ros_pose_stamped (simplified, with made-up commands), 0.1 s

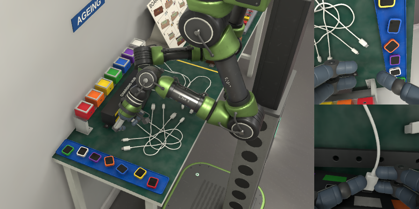R 423 -49 35, 4 7 -100, -30 95 6, 9, tips 0 -8 127, 12 20 128, -12 16 132. L 311 286 174, 19 -6 -98, 29 96 0, 25, tips 0 22 130, 12 -21 131, -12 -21 131. Base. Camera -217 1101 1292, 31 -62 -72, -90 -44 0
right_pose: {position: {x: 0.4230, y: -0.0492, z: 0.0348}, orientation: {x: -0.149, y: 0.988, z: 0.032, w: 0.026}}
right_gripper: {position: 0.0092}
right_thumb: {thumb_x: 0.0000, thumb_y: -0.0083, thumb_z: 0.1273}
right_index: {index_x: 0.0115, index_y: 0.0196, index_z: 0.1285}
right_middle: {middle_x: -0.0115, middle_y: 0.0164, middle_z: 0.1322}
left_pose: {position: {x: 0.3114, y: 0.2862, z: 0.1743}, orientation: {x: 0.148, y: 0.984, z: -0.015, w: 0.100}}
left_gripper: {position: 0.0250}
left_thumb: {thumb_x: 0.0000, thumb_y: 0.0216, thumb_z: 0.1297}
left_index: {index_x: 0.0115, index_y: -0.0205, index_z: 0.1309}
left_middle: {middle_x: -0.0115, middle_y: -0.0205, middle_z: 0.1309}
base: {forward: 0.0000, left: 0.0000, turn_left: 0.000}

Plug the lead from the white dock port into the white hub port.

right_pose: {position: {x: 0.4402, y: -0.0481, z: 0.0354}, orientation: {x: -0.158, y: 0.987, z: 0.036, w: 0.023}}
right_gripper: {position: 0.0001}
right_thumb: {thumb_x: 0.0000, thumb_y: 0.0077, thumb_z: 0.1143}
right_index: {index_x: 0.0115, index_y: 0.0076, index_z: 0.1235}
right_middle: {middle_x: -0.0115, middle_y: -0.0056, middle_z: 0.1202}
left_pose: {position: {x: 0.3125, y: 0.2861, z: 0.1739}, orientation: {x: 0.148, y: 0.984, z: -0.014, w: 0.099}}
left_gripper: {position: 0.0253}
left_thumb: {thumb_x: 0.0000, thumb_y: 0.0218, thumb_z: 0.1298}
left_index: {index_x: 0.0115, index_y: -0.0206, index_z: 0.1311}
left_middle: {middle_x: -0.0115, middle_y: -0.0206, middle_z: 0.1311}
base: {forward: -0.0001, left: 0.0000, turn_left: 0.000}
